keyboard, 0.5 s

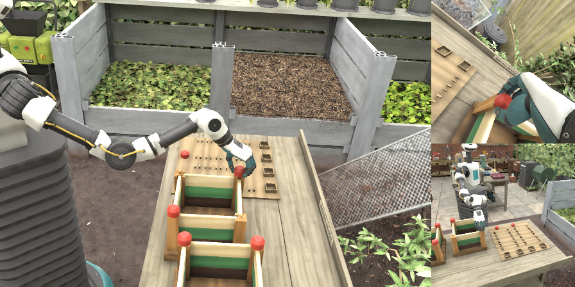R 127 833 1157, 1 100 0, 100 -1 -2, 28, tips 15 28 123, 21 70 125, 4 72 125, -13 65 122, -28 68 109. Base. Camera 1045, 3 53 85, 100 -5 0

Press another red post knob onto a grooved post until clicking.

> f12 x15
